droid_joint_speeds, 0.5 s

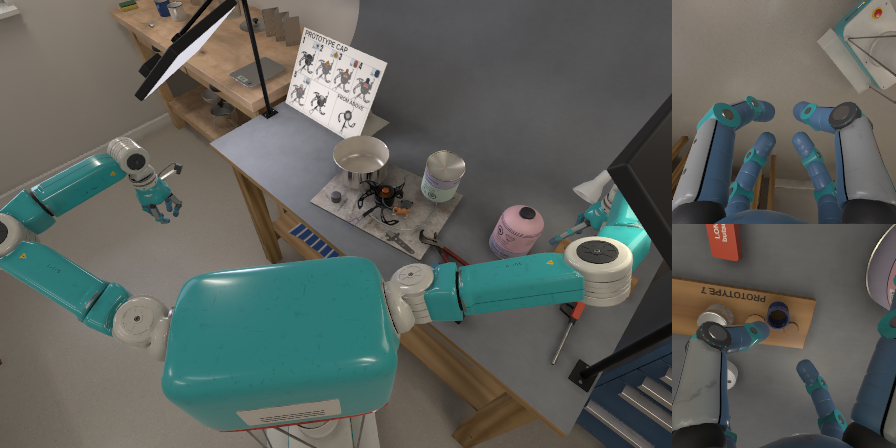R joints 73 124 -90 68 118 -85 -45, 205 -777 957, 2 1 -100, 100 5 2, 37, tips 0 -25 123, 96 0 109, 0 25 123, -93 0 111. L joints 110 85 -89 111 -67 89 -43, 417 330 995, 0 0 -100, 0 -100 0, 25, tips 0 19 123, 19 0 123, 0 -19 123, -19 0 123. Torso joints 341. Base. Camera -258 -107 1737, 61 -3 -79, -11 -99 -5

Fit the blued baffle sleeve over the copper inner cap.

[-0.03, -0.01, -0.10, 0.01, 0.06, 0.12, 0.12, 0.71, 0.000, 0.000, 0.000, 0.000, 0.000, 0.000, 0.000, 0.000, 0.000, 0.000, 0.000, 0.000, 0.00, 0.00, 0.00, 0.00, 0.00, 0.00, 0.00, 0.80, 0.000, 0.000, 0.000, 0.000, 0.000, 0.000, 0.000, 0.000, 0.000, 0.000, 0.000, 0.000, 0.000, 0.000, 0.000, 0.000]
